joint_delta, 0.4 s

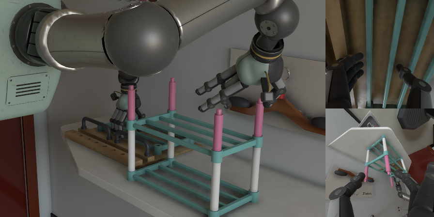R joints 74 108 -55 113 -78 37 -36, 386 -468 338, 34 47 -81, -81 59 0, 69, tips 0 -44 145, 23 103 129, 0 42 147, -23 103 129. L joints 93 25 -125 66 -60 16 -46, 638 252 39, 1 -1 -100, 100 0 1, 77, tips 0 48 145, 23 -46 147, 0 -47 147, -23 -47 147. Torso joints 806. Base. Camera -412 -1058 593, 66 71 -27, 74 -68 2

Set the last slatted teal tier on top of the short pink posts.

R500499500499500500500501t500500500i500500501m500500500r500500500 L490494498489505500498471t500490500i500509500m500509500r500510500
